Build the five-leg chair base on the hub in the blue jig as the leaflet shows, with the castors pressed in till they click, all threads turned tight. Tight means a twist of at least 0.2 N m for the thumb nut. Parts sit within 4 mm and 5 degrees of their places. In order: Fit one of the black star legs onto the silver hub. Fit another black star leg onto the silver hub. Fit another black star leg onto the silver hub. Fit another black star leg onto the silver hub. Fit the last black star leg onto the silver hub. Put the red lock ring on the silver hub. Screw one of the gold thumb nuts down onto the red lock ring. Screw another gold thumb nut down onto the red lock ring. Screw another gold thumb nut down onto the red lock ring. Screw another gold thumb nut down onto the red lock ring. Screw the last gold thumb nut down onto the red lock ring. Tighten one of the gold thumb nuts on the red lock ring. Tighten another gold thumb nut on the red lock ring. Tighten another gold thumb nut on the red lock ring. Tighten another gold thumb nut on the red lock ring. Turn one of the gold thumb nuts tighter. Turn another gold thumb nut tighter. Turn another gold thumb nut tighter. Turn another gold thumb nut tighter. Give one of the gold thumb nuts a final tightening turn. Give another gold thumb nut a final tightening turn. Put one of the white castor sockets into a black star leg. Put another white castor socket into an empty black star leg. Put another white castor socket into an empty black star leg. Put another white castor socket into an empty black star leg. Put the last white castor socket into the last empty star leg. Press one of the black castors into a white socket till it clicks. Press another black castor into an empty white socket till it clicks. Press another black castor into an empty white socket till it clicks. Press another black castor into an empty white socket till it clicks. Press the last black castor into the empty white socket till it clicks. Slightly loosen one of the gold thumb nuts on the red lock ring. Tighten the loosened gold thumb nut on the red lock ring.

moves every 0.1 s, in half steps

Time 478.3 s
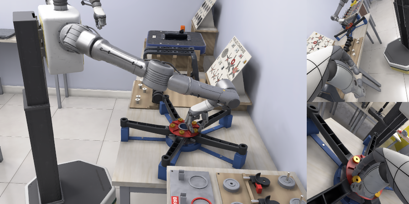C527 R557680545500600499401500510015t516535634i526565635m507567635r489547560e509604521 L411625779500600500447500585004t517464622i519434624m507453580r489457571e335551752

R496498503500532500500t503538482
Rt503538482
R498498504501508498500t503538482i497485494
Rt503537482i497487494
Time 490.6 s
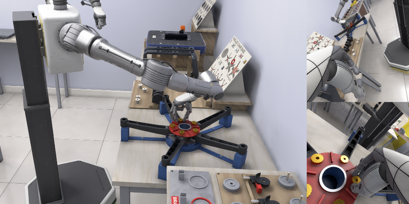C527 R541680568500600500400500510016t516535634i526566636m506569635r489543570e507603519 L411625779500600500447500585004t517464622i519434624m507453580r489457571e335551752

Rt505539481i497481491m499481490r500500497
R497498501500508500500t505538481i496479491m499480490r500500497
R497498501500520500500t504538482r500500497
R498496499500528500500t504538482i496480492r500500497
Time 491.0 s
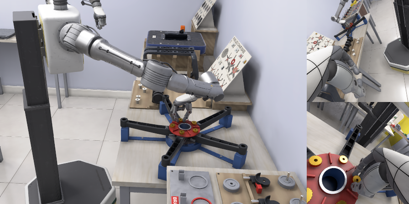C527 R541680568500600499402500519015t516536634i525565635m505568635r490543566e507604518 L411625779500600500447500585004t517464622i519434624m507453580r489457571e335551752

R498498499501530498500t504538482r500500497
R497498501501524498500t504538482m501481491r500501497
Rt504537482r500501497
Rt504537482
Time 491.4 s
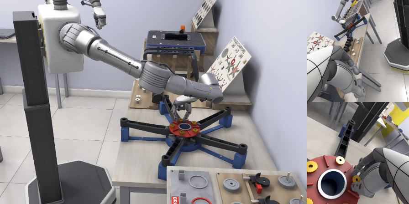C527 R541680568500600499405500532013t516536634i528564635m506567634r489544562e505604515 L411625779500600500447500585004t517464622i519434624m507453580r489457571e335551752

Rt504538482r500501498
Rt504538482
R496498498500508500500t504538481m500483492r499502499
R496498498500520500500t504538481
R496498498500528500500t504538481e493496484
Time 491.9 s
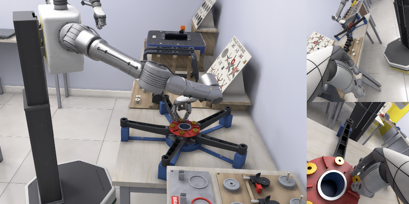C527 R541680568500600499407500538013t516536634i528564635m506567635r489546561e504604513 L411625779500600500447500585004t517464622i519434624m507453580r489457571e335551752

R496498498502532501500t504538482
R496498498502526501500t504537482
Rt504537482
Rt504537482
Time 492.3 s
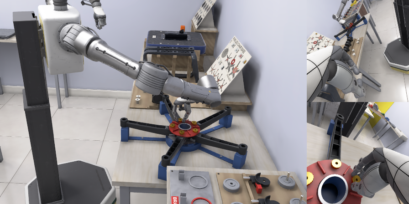C527 R541680568500600500414500552013t516536634i528564635m506567635r489546561e502603510 L411625779500600500447500585004t517464622i519434624m507453580r489457571e335551752

R498498499500502500500t504537482
Rt504536482
Rt501519494i497491497m500491497
Rt500499500i500499500m500499500
Ri500501500m500501500
R498498499
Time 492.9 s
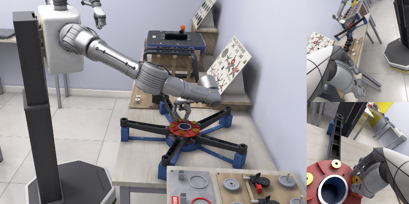C527 R541680568500600500415500552018t516533634i529565635m506569635r489546561e502603510 L411625779500600500447500585004t517464622i519434624m507453580r489457571e335551752

Rt500500499i500501499
Ri500501500m500501500
Rt499496500i500505500m500505500
Rt499495500i499507500m500507500r500498505
Ri497507500r501497507
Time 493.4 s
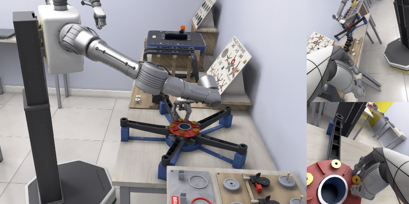C527 R541680568499600500415500553027t515529634i528571635m506574635r489545563e502603510 L411625779500600500447500585004t517464622i519434624m507453580r489457571e335551752

Rt500499500i498503500m500501500r501497507
Ri498500500m500498500r500499506
Rm500497500r500500504
hold
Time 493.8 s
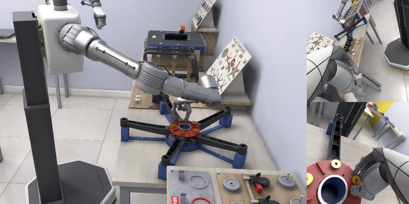C527 R541680568500600500415500553027t515529634i526572635m506573635r489543571e502603510 L411625779500600500447500585004t517464622i519434624m507453580r489457571e335551752

Rt500499501
hold
R501488498t500497501i500501501m500501500
R505468496
R527462488500496500500i500501500
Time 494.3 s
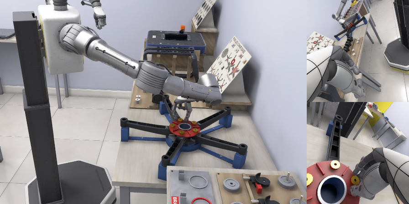C527 R542677568500600500415500553029t515528635i526573636m506573635r489543571e502602510 L411625779500600500447500585004t517464622i519434624m507453580r489457571e335551752

R561476476500490500500
R574498474500488500500t500501499
R562516479498490499500
R538526485498494499500
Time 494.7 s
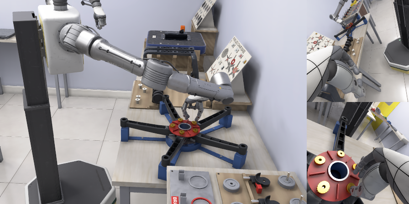C527 R555676563499600500411499546030t515528634i526574635m506574635r489543571e508603520 L411625779500600500447500585004t517464622i519434624m507453580r489457571e335551752

R516528493
R500522496
hold
hold
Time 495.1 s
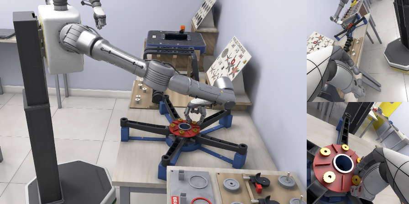C527 R557680563499600500411500546029t515528634i526574635m506573635r489543571e509606523 L411625779500600500447500585004t517464622i519434624m507453580r489457571e335551752

Rm501500500
hold
Rt500502500i500497500m500497500
R498498499t501506500i500494500m500494500
Rt501509500i500491500m500491500
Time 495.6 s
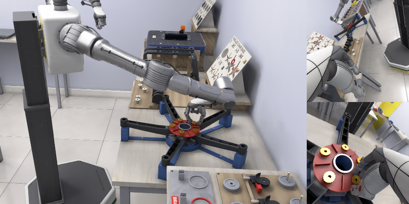C527 R557680563500600500411500546024t515530634i526571635m507570635r489543571e509605523 L411625779500600500447500585004t517464622i519434624m507453580r489457571e335551752

Rt501505500i500495500m500499500
Rt500509497i499496498m500497498r500500499
Rt502523491i498490496m499490495r500500497
Rt503531486i497485494m499485493
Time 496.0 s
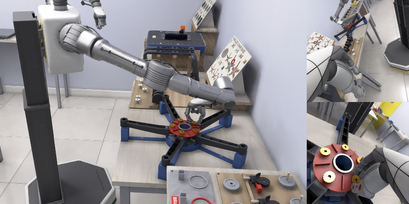C527 R557680563500600500411500546017t516535633i526568635m507567634r489544569e509605523 L411625779500600500447500585004t517464622i519434624m507453580r489457571e335551752

Rt502524491i498488496m499489495r500500497
R496498498500506500500t502524491i498486495m500487495r500500497
R496498498500518500500t502528489i497484495m500486494r500500497
R496498498500528500500t503532486i497482494m499484493r500500497
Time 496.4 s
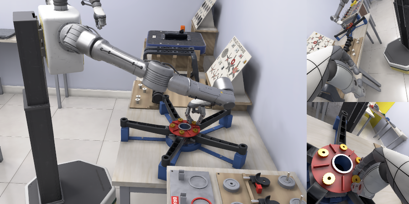C527 R557680563499600499415500553016t516535633i526568635m507567634r489544565e508606522 L411625779500600500447500585004t517464622i519434624m507453580r489457571e335551752

R496498498500530500500t504536483i497481493m499483492r500501497
R498498499501524498500t504536483r500501497
R498498499t504536483r500501497
Rt504536483r500501498
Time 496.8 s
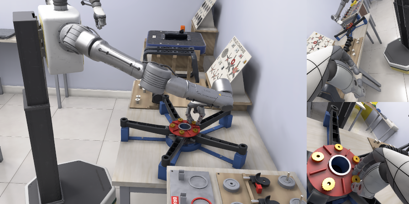C527 R557680563500600500423500564015t516535633i527566635m507566634r489545562e506606518 L411625779500600500447500585004t517464622i519434624m507453580r489457571e335551752

Rt504536483
Rt504536483r500502499
R496498498500508500500t504536483
R496498498500520500500t504536483
R496498498500528500500t504536483
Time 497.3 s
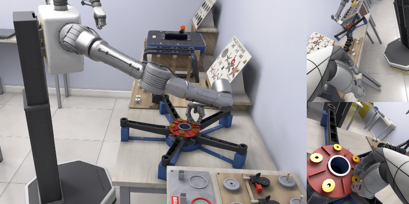C527 R557680563500600499427500568015t516535633i527566635m507566634r489547560e505606516 L411625779500600500447500585004t517464622i519434624m507453580r489457571e335551752

R496498498500532500500t504536483
R496498498500526500500t504536483
Rt504536483
Rt504536483
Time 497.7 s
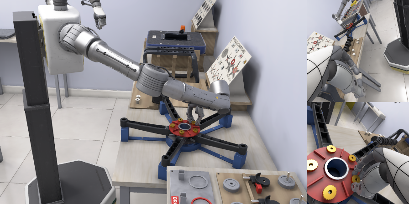C527 R557680563500600499439500579015t516535634i527566635m507566634r489547560e503606512 L411625779500600500447500585004t517464622i519434624m507453580r489457571e335551752

Rt504536483
Rt504536483i495482493
R498498499502508501500t504536483
R498498499500520500500t504536483
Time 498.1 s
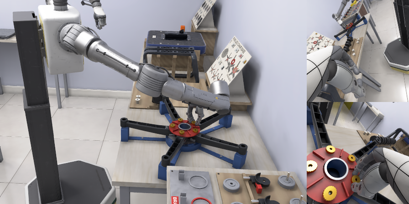C527 R557680563499600500442500582015t516535634i526567635m507566634r489547560e502606512 L411625779500600500447500585004t517464622i519434624m507453580r489457571e335551752

R496498498501528498500t504536482
R496498498501532498500t504536482
R496498498500526500500t504536482
Rt504536483
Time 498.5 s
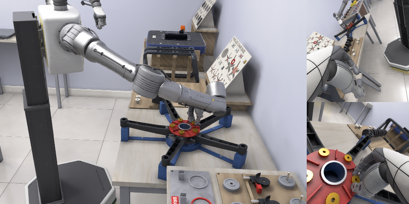C527 R557680563499600499458500591016t516535633i526567635m507566634r489547560e499605507 L411625779500600500447500585004t517464622i519434624m507453580r489457571e335551752

Rt504537483
Rt504537483
Rt504537483
Rt502520493i498490497m499492497
Rt500500499i500499500m500499500
Rt500499500i500501500m500501500
